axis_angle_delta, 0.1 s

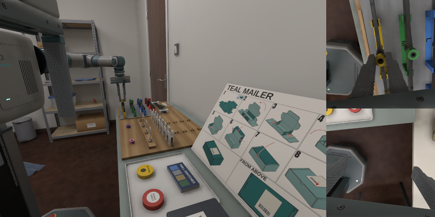R 457 -392 277, 0 0 -100, 0 -100 0, 128. L 380 490 103, 1 -4 -100, 97 24 0, 21. Base. Camera 612 -589 352, 5 96 -29, 100 -6 -3

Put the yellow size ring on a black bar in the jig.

right position: 0.0 0.0 0.0; rotation: 0.39 -0.92 0.00 0.1
left position: 0.0 -0.1 -0.6; rotation: 0.98 0.21 0.00 2.2; gripper: 0.0
base: 0.0 0.0 0.0
